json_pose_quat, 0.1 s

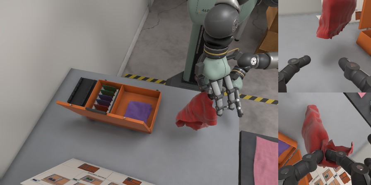R 652 -4 373, 23 8 -97, 68 70 22, 0, tips 0 -11 143, 23 77 145, 0 7 145, -23 77 145. L 534 73 148, 86 -39 -34, -41 -91 1, 47, tips 0 33 145, 23 -99 132, 0 -31 147, -23 -102 129. Base. Camera 1020 -73 896, -51 -23 -83, -29 95 -9
{"right": {"position": [0.652, -0.004, 0.373], "rotation": [0.092, 0.377, 0.918, 0.084], "gripper": 0.000, "thumb": [0.000, -0.011, 0.143], "index": [0.023, 0.077, 0.145], "middle": [0.000, 0.007, 0.145], "ring": [-0.023, 0.077, 0.145]}, "left": {"position": [0.534, 0.073, 0.148], "rotation": [0.125, 0.800, -0.171, 0.561], "gripper": 0.047, "thumb": [0.000, 0.033, 0.145], "index": [0.023, -0.099, 0.132], "middle": [0.000, -0.031, 0.147], "ring": [-0.023, -0.102, 0.129]}, "base": [0.000, 0.000, 0.000]}

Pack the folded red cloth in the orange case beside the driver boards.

{"right": {"position": [0.655, -0.003, 0.374], "rotation": [0.087, 0.450, 0.884, 0.090], "thumb": [0.000, 0.007, 0.135], "middle": [0.000, -0.018, 0.130]}, "left": {"position": [0.533, 0.064, 0.151], "rotation": [0.103, 0.804, -0.144, 0.568], "index": [0.023, -0.102, 0.129], "ring": [-0.023, -0.102, 0.130]}}
